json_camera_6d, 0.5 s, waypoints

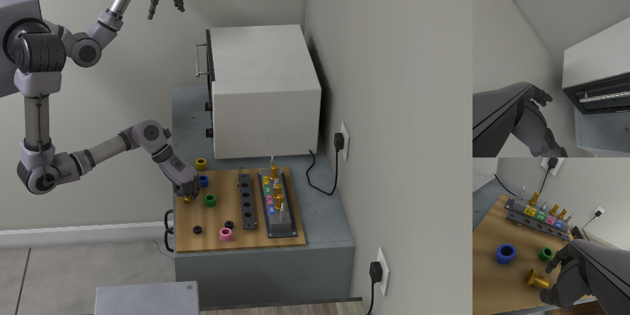R -146 108 2080, 0 80 59, 90 26 -35, 16, tips 15 25 125, 22 68 126, 5 44 74, -11 40 66, -27 37 59. L -236 -488 2390, 0 80 59, -82 34 -45, 96, tips 15 12 123, 26 -105 124, 5 -106 125, -16 -106 122, -40 -102 103. Base. Camera 1354, 0 -80 -59
{"right": {"position": [-0.146, 0.108, 2.080], "rotation": [0.438, -0.535, 0.722, 0.899, 0.259, -0.354], "gripper": 0.016, "thumb": [0.015, 0.025, 0.125], "index": [0.022, 0.068, 0.126], "middle": [0.005, 0.044, 0.074], "ring": [-0.011, 0.040, 0.066], "little": [-0.027, 0.037, 0.059]}, "left": {"position": [-0.236, -0.488, 2.390], "rotation": [0.568, 0.487, -0.664, -0.823, 0.340, -0.455], "gripper": 0.096, "thumb": [0.015, 0.012, 0.123], "index": [0.026, -0.105, 0.124], "middle": [0.005, -0.106, 0.125], "ring": [-0.016, -0.106, 0.122], "little": [-0.040, -0.102, 0.103]}, "base": [0.000, 0.000, 0.000]}

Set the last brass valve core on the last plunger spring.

{"right": {"position": [-0.146, 0.121, 2.090], "rotation": [0.438, -0.535, 0.722, 0.899, 0.258, -0.354], "gripper": 0.003, "thumb": [0.015, 0.033, 0.125], "index": [0.021, 0.058, 0.126], "middle": [0.005, 0.044, 0.074], "ring": [-0.011, 0.040, 0.066], "little": [-0.028, 0.037, 0.059]}, "left": {"position": [-0.236, -0.488, 2.390], "rotation": [0.568, 0.487, -0.664, -0.823, 0.340, -0.455], "gripper": 0.096, "thumb": [0.015, 0.012, 0.123], "index": [0.026, -0.105, 0.124], "middle": [0.005, -0.106, 0.125], "ring": [-0.016, -0.106, 0.122], "little": [-0.040, -0.102, 0.103]}, "base": [0.000, 0.000, 0.000]}
